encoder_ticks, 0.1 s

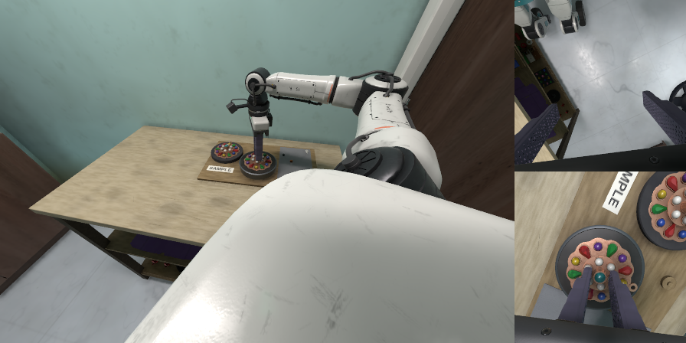R joints 40 92 -40 98 -89 90 -31, 365 -537 82, 0 0 -100, 61 -79 0, 27. L joints -23 146 49 67 136 -115 23, 417 308 455, 0 0 -100, 0 100 0, 128. Torso joints 330. Base. Head -61 43. Camera 110 -72 485, 36 -64 -68, -87 -49 0
2503,3090,1593,3160,1037,3068,1692,27,1786,3714,2604,2807,3597,742,2312,128,330,0,0,2048,1355,2536

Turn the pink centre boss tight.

2497,3090,1598,3159,1038,3068,1381,27,1786,3714,2604,2807,3597,742,2312,128,330,0,0,2048,1355,2536
